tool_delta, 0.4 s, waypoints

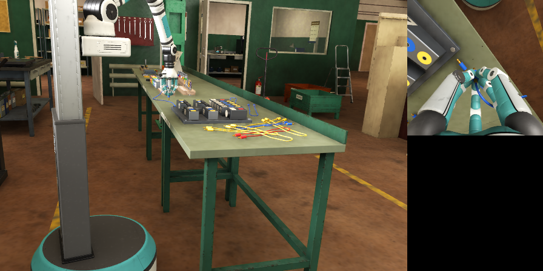R -195 311 2064, 1 100 0, -19 0 98, 7, tips 0 -12 149, 13 -3 147, 6 10 149, -5 10 149, -12 -3 147. Base. Camera 1259, 1 26 96, 100 -4 0

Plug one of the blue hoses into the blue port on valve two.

R489456411501500500493t500523487i496501498m489485489r508485490l505500498
